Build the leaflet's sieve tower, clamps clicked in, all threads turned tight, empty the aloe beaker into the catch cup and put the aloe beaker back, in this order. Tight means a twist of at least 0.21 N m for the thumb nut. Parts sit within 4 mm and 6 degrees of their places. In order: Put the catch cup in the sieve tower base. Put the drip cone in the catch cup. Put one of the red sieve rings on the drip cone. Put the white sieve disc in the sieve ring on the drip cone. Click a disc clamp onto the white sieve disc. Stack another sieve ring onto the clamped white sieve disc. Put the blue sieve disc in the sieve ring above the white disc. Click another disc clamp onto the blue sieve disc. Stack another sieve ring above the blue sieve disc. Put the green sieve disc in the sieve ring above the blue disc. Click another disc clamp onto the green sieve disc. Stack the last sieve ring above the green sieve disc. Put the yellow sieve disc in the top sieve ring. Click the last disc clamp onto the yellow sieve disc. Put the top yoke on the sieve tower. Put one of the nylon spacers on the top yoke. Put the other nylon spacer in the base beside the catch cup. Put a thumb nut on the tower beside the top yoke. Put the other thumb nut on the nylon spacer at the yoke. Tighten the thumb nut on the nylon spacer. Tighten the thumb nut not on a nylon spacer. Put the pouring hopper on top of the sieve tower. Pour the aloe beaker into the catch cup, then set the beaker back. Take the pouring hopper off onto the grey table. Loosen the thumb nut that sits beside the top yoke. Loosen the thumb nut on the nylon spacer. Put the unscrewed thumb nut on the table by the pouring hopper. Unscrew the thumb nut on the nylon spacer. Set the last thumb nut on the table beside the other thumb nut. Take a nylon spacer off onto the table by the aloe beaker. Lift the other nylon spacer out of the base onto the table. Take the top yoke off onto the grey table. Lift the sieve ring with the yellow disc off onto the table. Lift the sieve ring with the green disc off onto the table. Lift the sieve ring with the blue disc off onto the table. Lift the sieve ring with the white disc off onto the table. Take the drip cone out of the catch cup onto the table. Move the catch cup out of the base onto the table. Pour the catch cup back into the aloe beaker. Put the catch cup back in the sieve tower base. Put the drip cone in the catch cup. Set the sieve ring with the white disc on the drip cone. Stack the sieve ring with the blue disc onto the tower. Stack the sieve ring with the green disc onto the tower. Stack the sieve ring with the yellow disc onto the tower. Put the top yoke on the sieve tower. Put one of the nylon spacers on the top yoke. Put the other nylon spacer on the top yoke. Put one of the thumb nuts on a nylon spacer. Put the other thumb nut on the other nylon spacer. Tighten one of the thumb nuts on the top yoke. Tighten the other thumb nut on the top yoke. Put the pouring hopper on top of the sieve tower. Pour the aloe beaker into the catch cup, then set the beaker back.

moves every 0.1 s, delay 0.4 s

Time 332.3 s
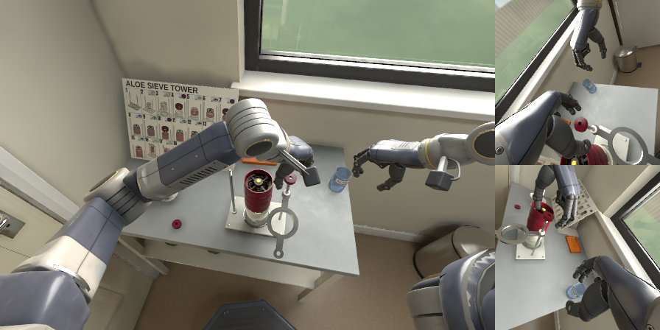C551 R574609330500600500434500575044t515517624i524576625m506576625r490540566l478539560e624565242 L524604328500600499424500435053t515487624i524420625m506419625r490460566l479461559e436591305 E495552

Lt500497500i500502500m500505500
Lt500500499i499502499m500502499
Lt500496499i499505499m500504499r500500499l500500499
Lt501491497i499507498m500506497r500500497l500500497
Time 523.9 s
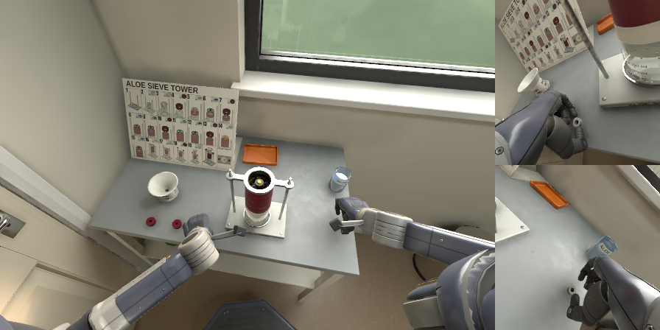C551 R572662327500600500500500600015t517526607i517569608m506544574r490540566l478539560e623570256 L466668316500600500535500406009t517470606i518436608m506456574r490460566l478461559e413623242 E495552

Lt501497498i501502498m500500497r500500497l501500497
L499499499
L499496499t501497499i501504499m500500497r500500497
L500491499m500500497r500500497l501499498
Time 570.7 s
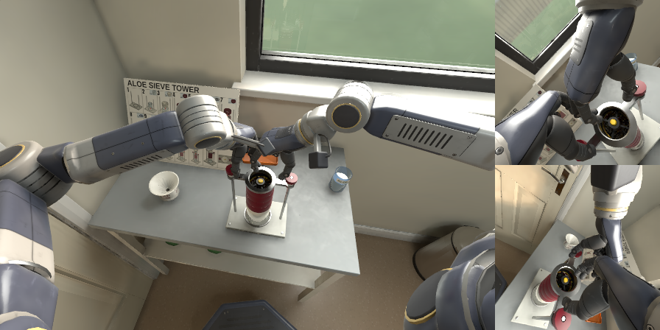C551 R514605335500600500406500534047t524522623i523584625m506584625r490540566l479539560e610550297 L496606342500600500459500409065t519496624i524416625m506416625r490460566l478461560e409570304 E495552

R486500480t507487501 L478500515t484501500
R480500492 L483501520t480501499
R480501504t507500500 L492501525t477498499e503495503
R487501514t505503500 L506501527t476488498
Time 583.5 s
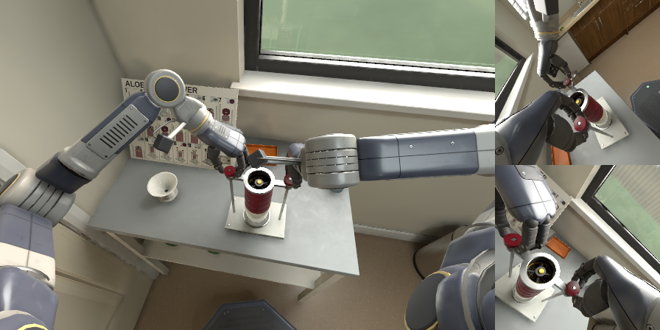C551 R525606328500600500508500600015t507532623i524565625m506560623r490543556l478542551e601544304 L487606334501600500401501516021t517473624i524435626m506438625r490457555l478458551e405581297 E495552

Rt517516495i498488496m500498499
Rt516514496i498489497m500499500 L497499498t495473490m500510496
Rt516513497i498490497m500499500
Rt515512497i498491497m500499500 Lt496474491
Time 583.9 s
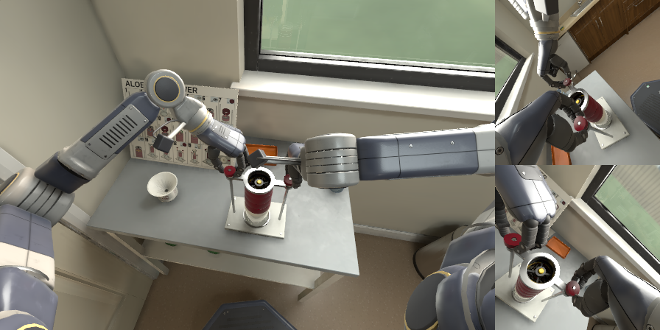C551 R525606328501600500508500600015t508532623i524565625m506560623r490543556l478542551e601544304 L487606335501600500401501515021t516472624i524435625m506438624r490457555l478458551e404581297 E495552

Rt514512497i498489497 Lt496476491i497514495m500509496
Rt507506499i499495499m500499500 Lt498489497i499507498m500505498
Rt501500500i500501500m500500499 L497498498t500501500i501500500m501500500
R494499497500487500500t500498500i500502500m500502500e512498489 L497498498500488501500t500502500i500499500m500499500
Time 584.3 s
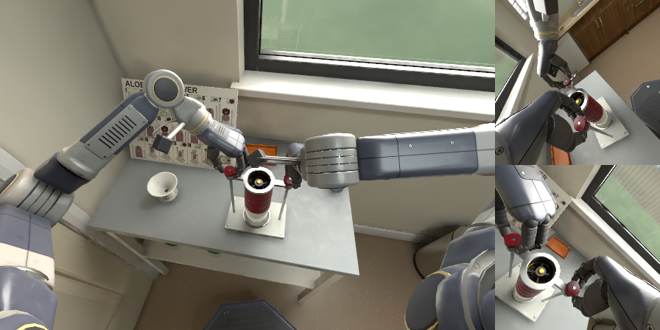C551 R525606328500600500508500600017t507531623i523565625m506561624r490543556l478542551e600544304 L487606334501600500401501515021t515472624i525435626m506437625r490457555l478458551e404581297 E495552

R495499497499466500500t502497500i500503500m500503500e529500467 L497499498500467501500t499503500i500498500m500498500
R496498496499456501500t503496500i500504500m500504500e537498454 L498499498500457500500t500504500i499497500m500497500
R497498496500457501500t505492501i500508500m500509501r500499502l500499502e529494458 L498499498501458500500t500507500i499493499m500493499r500502502l500501502
R499499498500461501500t506492501i500505500m501509500r500499504l500499503e518495468 L499500499500461500500t500505500m500493499r500501503l500501503e498511493
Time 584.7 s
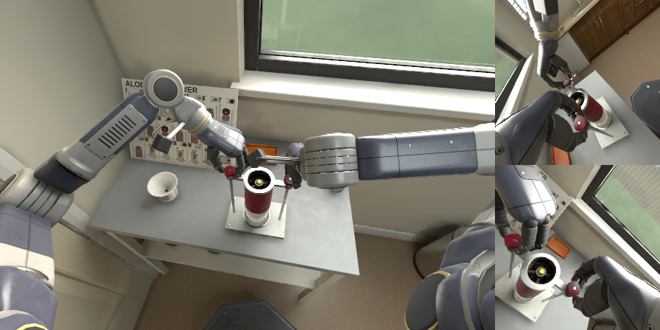C551 R525606328500600500506500600018t505530623i523566625m506561624r490543556l478542551e600544304 L487606334501600500401501513023t516473624i525434626m506436625r490457555l478458551e404581297 E495552

R499500500500463501500t506495501m501508500r501497505l501498506 L499500500500463499500i499496500r500502507l501502506e507516497
R500499501501464501500m501503501r500499506l500499504 L500500500500464500500m500498500l501501503
R500499500501465501500m500500501l500500503e506525495 L500499499500465500500i500501500r500501503
R500499499501475501500t501500500r500500504l500500502 L500498499501476500500i500501500r500500502l500500502
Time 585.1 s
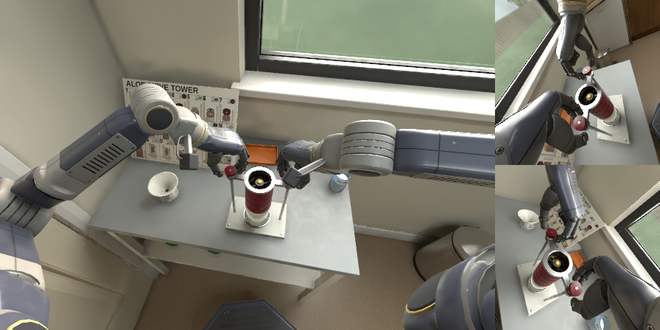C551 R524606328501600499448501585032t509524623i523572625m505570625r490542557l478541552e613543289 L487606335499600501410500455034t515478624i524428625m506430625r490458556l478459552e398581292 E495552

Rr500500502 L500499499501490500500r500500502
Rr500500502
Rl501500501 Lr500500502l500500502
Rr500500501 Lr500500502
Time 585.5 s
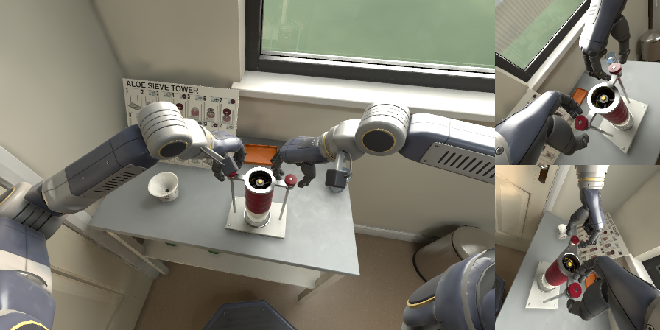C551 R524606328500600500413500548038t514520624i523573625m506574626r490541563l478540557e617547282 L487606334500600500444500417039t515480624i524426625m506426625r490459562l478460556e402585292 E495552

Ll501500501
Rl500499501 Ll501501501
Rt501500501 L501500499
hold
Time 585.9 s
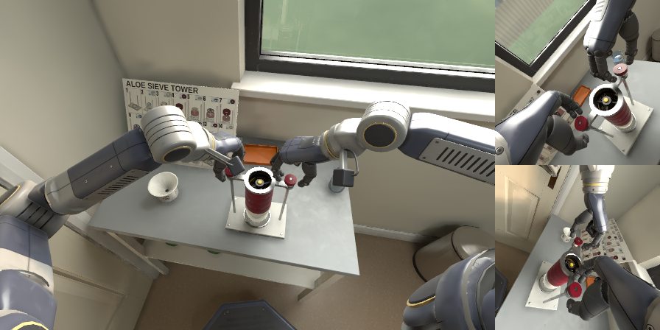C551 R525606328500600500410500545038t514521624i523573625m506574626r490541565l478540558e618550282 L487606335500600501448501415039t515480624i524427626m506426625r490459565l478460558e403585293 E495552

Rt501500500
hold
hold
Rt500506500i500494500m500494500 Lt500495500i500506500m500505500
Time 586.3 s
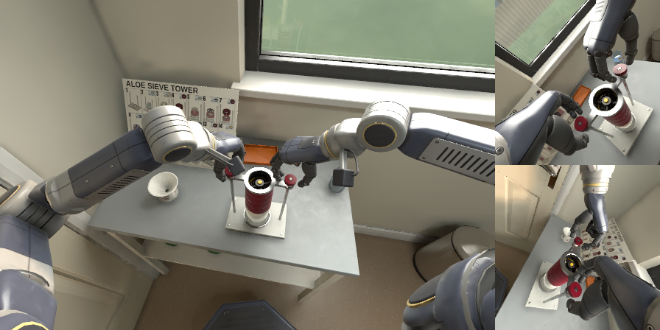C551 R525606328500600500411500545038t514520624i523573625m506574626r490540566l478539559e618550282 L487606335500600501448501415039t515480624i524427626m506426625r490460566l479461560e403585293 E495552

R500501498t500502500i500497500m500497500 L499500498t500492501i500508500m500508501
Rt501514498i500493499m500493498r500500499l501500499 Lt501487498i499507499m500505499r500500499l500500499
R499500498t500502500i500497500m500496500r500500501l501500500 Lt500499500i500503500m500502500r500501500l501500500
R499499498t500503500i500495500m500495500 Lt500497499i500503499m500502499
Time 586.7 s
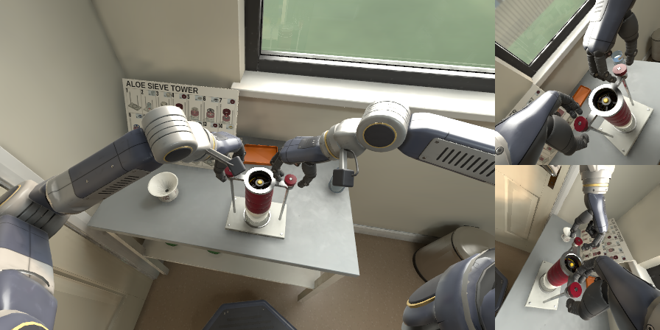C551 R525606328500600500411500545038t515521624i523573625m506574626r490540566l478539559e618550282 L487606335500600501448501415038t515480624i524427626m506426625r490460566l479461560e403585294 E495552

R499499499500501499500t499496500i500496500m500501500r500500501l500500501 L499500499500501500500t502477493i498513497m500511497r500500499l500500499
R499499499500510499500t500507498i500496499m500496498 L499500499500511500500t505458481i497522492m499520492r500500497l500500497
R499500498500521500500t503528490i498488496m499487494r500500497l500501498 L500499499500521500500t505457479i497523491m499519491
R500500498500526500500t504537484i497483493m499482492l501500497 L500499499500525500500t505457477i497525490m499519491r500500497l501499497
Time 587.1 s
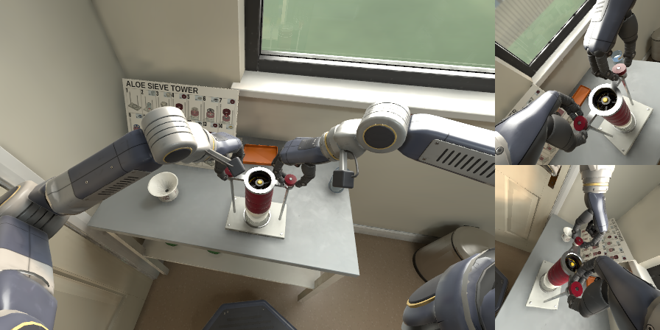C551 R525606327500600500411500545026t515527624i523567625m506568625r490540566l479539559e618550282 L487606334500600501448501415026t515474624i524432626m506432625r490460566l479461559e403585293 E495552

R500499499500526500500t505535486m499482493r500500497 L500499499500526500500t504456476i496526490m499519491r500500497
R500499500500526500500t508537483i498482493m499479491r500500497l501500497 L501499499500527500500t502456476l501499498
R500499500500527500500t511542478i498481492m500477489r500500497 L501499499500527500500t499461480i494524491m500516493r500500497l500500498
R501499501500527500500t513545475i497479491m500475487r500500497l500500498 L501499499500527500500t496466485i496521493m502511495l500500498e501496504
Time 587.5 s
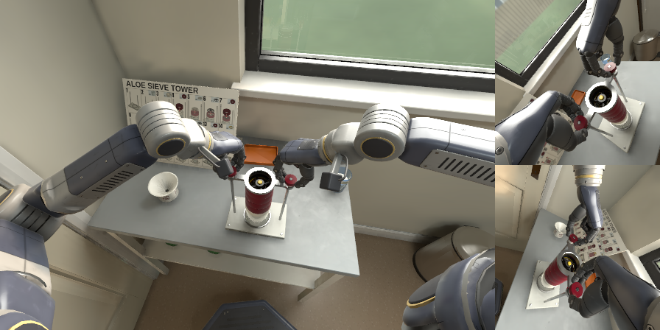C551 R525606327500600500422501562021t514529623i523564625m506567625r490540565l479539559e618546282 L487606334500600501432500427020t518470624i525434625m506437624r490460563l479461557e401586292 E495552

R500499501500527500500t515543477i496482492m499475488r500500497l500500498 L501499499500527500500t493472488i497518494m503508496r500499497l500500498
R501499501500528500500t516540480i495485494m497476489l500500498e480496527 L501499498500527500500t491476491i498516495m503507497l500499498
R502499501500528500500t519535483i496488495m503479490r500501497l500501498 L501500498500527500500t490479492i498515495m502506497r500499498l500499498
R502499501500528499500t521530487i496490496m505485493l500501498 L501500497500527500500t489481493i499514496m501505498r500499498
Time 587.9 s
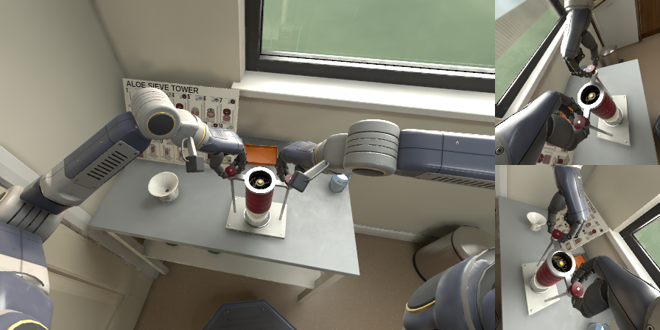C551 R524606327500600500451501587019t508530623i525561624m508567625r490540561l479539555e615543287 L487606335500600500409500459018t522469624i523433626m503440623r490460560l479460554e400586291 E495552

R502499501500526499500t523526490i496491497m505486495 L501499497500525500500l500499499
R502499500500517500500t524523492i496492497m501487495r499501498l500501499 L501499497500516500500t491476491i498517495m501509496r500499499
Rt521523492m499487495l500501499 L500499497500507500500t493471488i497518494m501511495r499498499
Rt519523492i497491497 Lt499471488i497519493
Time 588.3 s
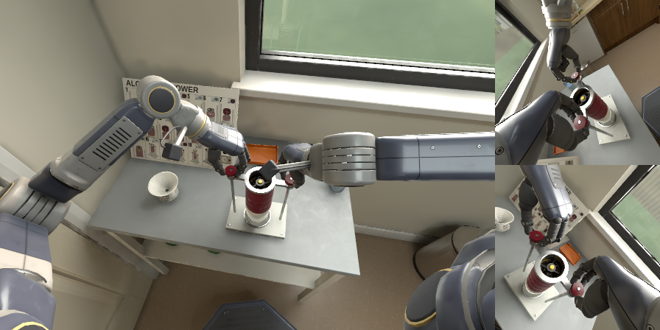C551 R524606327500600500487500599016t502532621i525560624m503566625r490541558l479540553e607542297 L487606335501600500400501497020t520470624i524433626m505437624r490459557l478459552e403584294 E495552

Rr500502499l500501499 L500499496500501501500t501472489
Rt506518494i498493498m500490496r500501500 Lt501479493i498515496m500507497
R503499498t492500500i500499500m500497499 Lt500493498i499505499m500502499
R503498496499498499500t485487504i502504501m501503501r500499500l500499501e503495497 L500498495500497501500t500501500i499499500m500499500r500501500
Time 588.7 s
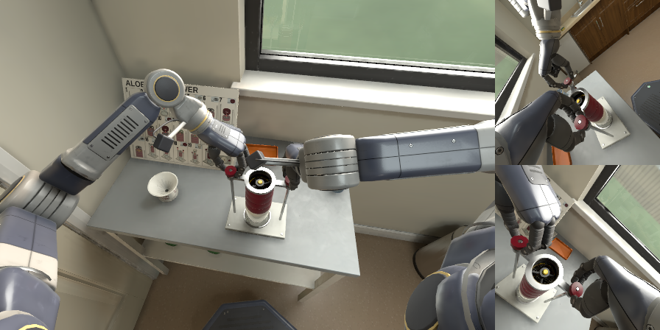C551 R524606327499600500506500600021t511529623i524562624m506567625r490542556l478541551e601542304 L487606335501600500401501515019t512470623i524433626m506438624r490458556l478458551e406583297 E495552

R503498496499480499500t485487503i502505501m500504501r500499500e520497479 L500499496500480501500t499502500i499498500m500498500e488501491
R504500496499461499500t486488502i501506500m500505500e538502458 L499499496500461501500t499503500i500497500m500497500
R504500497500456500500t490492500i500506500m500505500e537504454 L500499496500456501500t500504500i500496500m500496500
R502499498500459501500t495491500i500507501m500507500r500499504l501500501e526503462 L501499498500459500500t502508500i500494499m500493500r500501502l501502502
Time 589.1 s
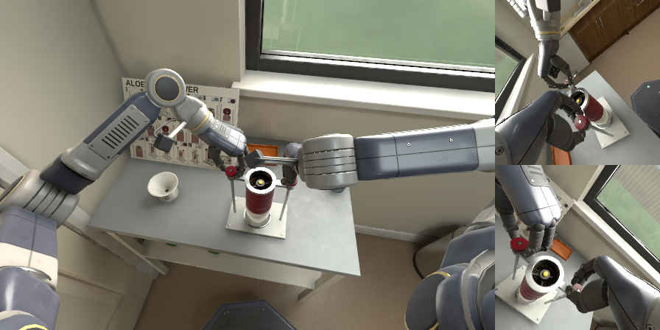C551 R524606328499600500506500600010t527538621i523560624m506565625r490543556l478542551e600542304 L488606334501600500401501515020t513470624i525432626m506437624r490457556l478458551e407582296 E495552

R500500500500461501500t500494500i499507501m500504500l501499505 L500500500500461500500t503507500i500497499m501492500r500501506l500501503e498504496
R499500501500463501500t502497500m500501500r500499507 L498501501500463500500t502504501m501494501l501502506e509514499
R499499501501464501500t502500500l500499503 L499500500501465500500m500498500
R499498500501468501500r500500504l500500502e506529497 L500499499501468500500t501500500r500500502l500500502
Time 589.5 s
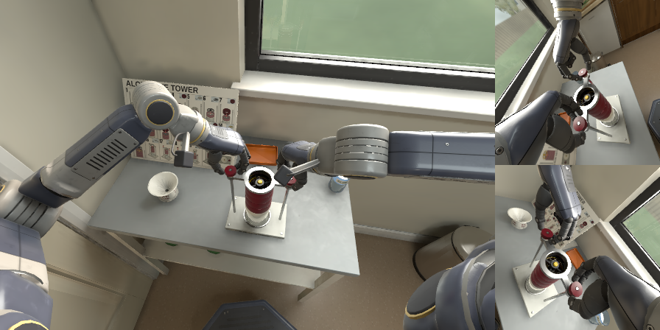C551 R524606328501600499456501590030t513524624i524568625m506571625r490542556l478541551e611541292 L487606334500600500407500464029t512474624i524428626m506433625r490458556l478458551e400583293 E495552

R500498499501481501500t501501501r500500502l500500502 L500499499501481500500t501500500m500501500r500500502l500500502
R500499498r500500502 L500499499500494500500r500500502
R499499498500499500500l500500502 Lr500500502
L499499498500500500500r500500502l500500502
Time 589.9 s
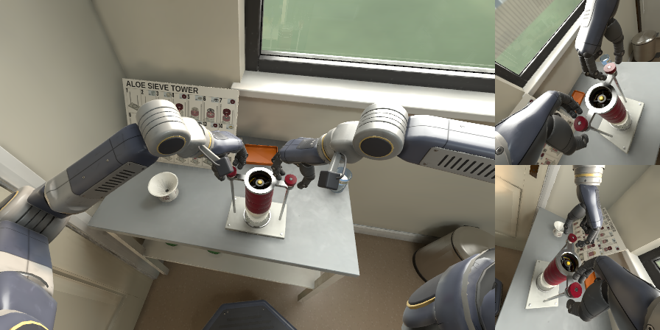C551 R524606328501600500416501554039t514520624i523573625m506573625r490540563l478540556e617544283 L487606335500600500439500421039t514480624i524426625m506426625r490459562l479461557e402587292 E495552

Rl501500501
R500500500 Lr500500502l501500501
Rl501499501
R500500499t500506500i500495500m500495500 Lt500495500i499504500m500505500
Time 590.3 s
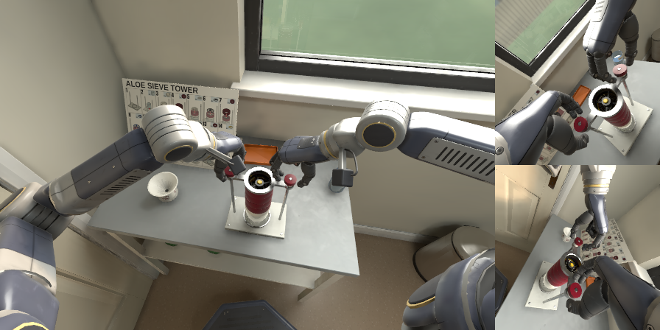C551 R524606328500600500410500544038t515521625i523573625m506573625r490540566l478540558e617550283 L487606335500600500448500414038t515480624i524426625m506427625r490459564l478461558e404587293 E495552

R500500497i500489500m500489500 L499500499t500489500i499511500m500511500
R501500496t500506500i500492500m500493500 L498501499t500495500i500506500m500504500
Rt500502500i500494500m500495500 Lt501486497i499506499m500506498r500500498l500500499
Rt501512497i499495498m500495498l500500499 Lt503469488i498512496m499512494r500500497l500500497
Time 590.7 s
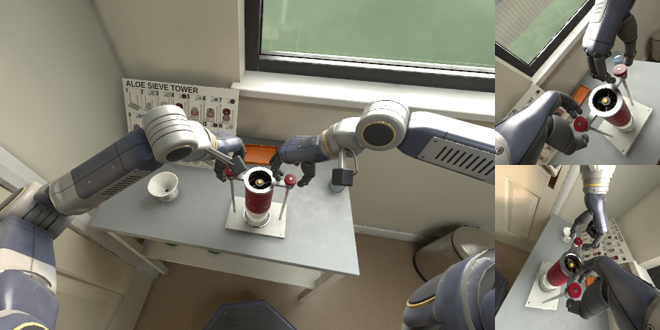C551 R524606328500600500410500544037t515521625i523573625m506573625r490540566l479539559e617550283 L487606334500600500448500414038t515480624i524426625m506427625r490459566l479461560e404587294 E495552

Rt503531488i498485495m499485493r500500497l500500498 Lt506455476i497521492m499520490
R500500499500502500500t506546476i497477490m499477488l501500497 L500499499500502500500t507455474i497523491m499520490r500500497
R499500499500512500500t504537483i498482493m499481491r500500497 L500499499500512500500t508454474i497526490m499521490r500500497l501499498
R499499500500522500500t503531487i498486495m500483493r500500497l501501497 L501499500500522500500i497527489m499522490l501499498
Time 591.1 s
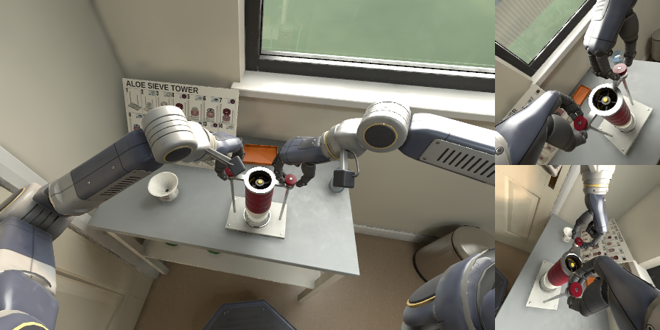C551 R525606327500600500410500544025t515526625i524565626m506567626r490540566l479539560e618550282 L487606334500600500448500414024t515472624i523433625m506434624r490459565l479461559e404587293 E495552

R499499500500526499500t504530488i497488496r500500497 L501499500500526500500m500521490r500500497l501499498
R500500500500526499500t507531487m500482492l500500498 L502499499500527499500t504458477i496525490m501515493l500500498
R501500500500527500500t509531487i497490496m499484493r500500497l500500498 L503499496500528499500t499463482i494520493m499511495r500499497l500500498
R502499500500527500500t512530489i497491497l500500498e489495517 L504499494500528500500t495468486i494517494m497507497l500500498
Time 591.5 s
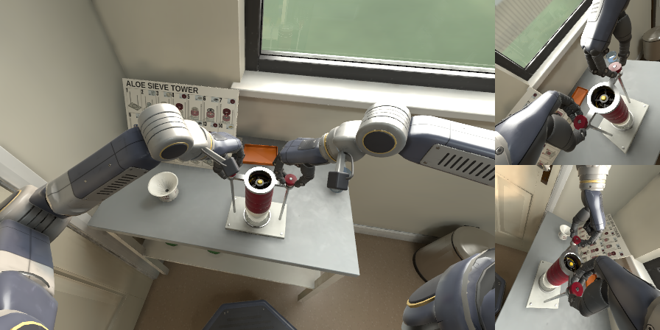C551 R524606327500600500416500555019t514529624i525562624m505566625r490540563l479539557e618549282 L486606334499600500439500421019t516469623i524433625m505438623r490459562l479460556e403587292 E495552

R502499500500527500500t513526490i498493497m499484493r500501497l500501498 L503499495500528500500t494474490i497515496m499504498r500499497l500499498
R501499501500528500500t515523493i498493498m499485494l500501498 L503499496500528499500t492476491i499515496m500503499
R501499500500528500500t516521493i498494498m499486494e480496528 L503499495500528499500t492477492i499518495r500499498l500499498
R501499500500528500500t518521493r499501499l500501499 L503499495500528500500t492476491i499519494m501504498
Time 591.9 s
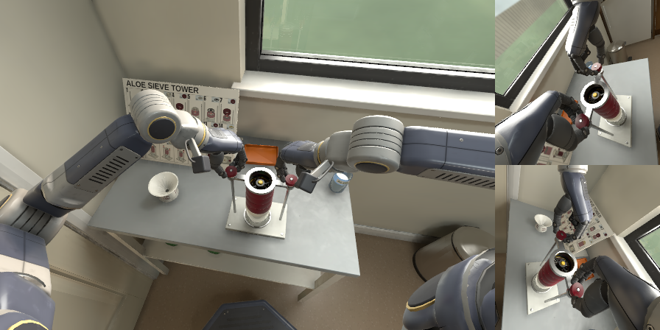C551 R524606327500600499443501582019t507529623i524561624m506567625r490540559l479540554e616543285 L487606335500600501413500450018t522469623i524432625m506441623r490459559l479460553e401587290 E495552

R503500500500528499500t517521493i498495498l500501499 L503499495499529500500t493474489i498521493m501506497r499499499
R505500500500526499500t508523492i498495498m499483493r500501499 L502499494499526500500e511491513
R506499499500516498500t499521491i498493497m499479490r500502499 L502499494500517501500t494472488i498522493m500508497
Rt494519491i499492497m499485493 Lt498469486i498525491m500510495r500499500
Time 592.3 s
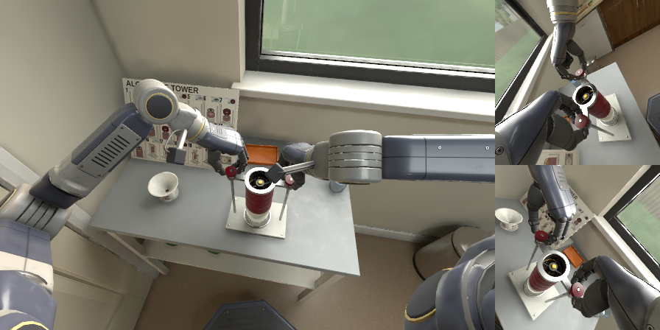C551 R524606327499600499479500598020t511529624i524560624m506568625r490541557l479541552e609542294 L487606335501600501401501486019t520469624i523431626m505440624r490458556l478458551e403586292 E495552

Rt493518492i499491497m499484494 Lt503471487i498526491m500509496
R506500494499501499500t493510496i499493498 Lt509477490i498527490m500509496
Rt494505499i499494499m499488496 Lt507486495i499515496m500505498
R506500493t492496502i500501500m500494497r500499502l500499501 Lt504500501i500503500m500501500
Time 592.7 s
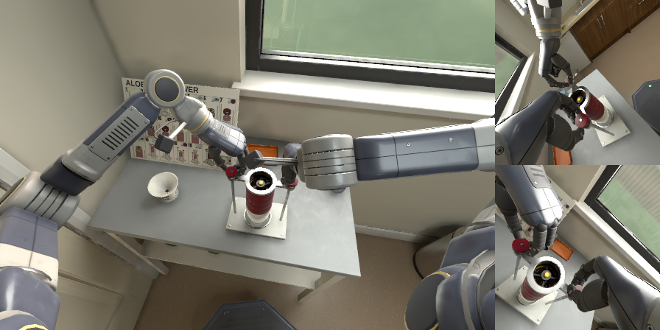C551 R523606327499600500506500600000t526544619i522556622m507564624r490542556l478542551e600541303 L488606335501600501401501515012t509463621i523431625m506442623r489458556l478458551e407583295 E495552

R505500493499497499500t490480506i501511502m500505500r500498506l501498505 L497498491499497501500t501505501i499497500m500497500
R505500493499481499500t488471507i501517502m500511501r500499506l500499505 L498498492499482501500t502506501i499496500m500496500
R505500493499466499500t487467507m500512501r500499504l500499504e537516463 L499499492499467501500t502507502i499496500m500496500
R506501492499459499500t485463507r500500502e538518456 L500498493500460500500t503509502i500495500m500495500r500501500
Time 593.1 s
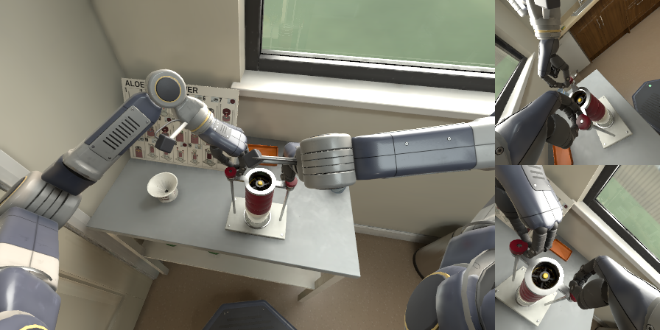C551 R523606328499600501507499600000t527550617i522556623m506562625r490543556l478542551e599541303 L488606335501600501401501515002t504456619i523434625m506444622r490457556l478458551e407583296 E495552

R507502492499457499500t483460506m500503500r500500502l500500502 L502499494500459500500t508516504i501492500m500489501r500500503l500501501
R506502498500459500500t481468501r500500502 L503499496500460500500t511519504i501495500m501489501r500502506l501502505
R501500501500462501500t497498500r500500502l501500502 L502500499500462500500t513518503i501499500m501489501r500501504l500502504
R498499502501471502500t503510500r500500502 L499500502500471500500t507509501i501504500m501496501r500502506l501501506
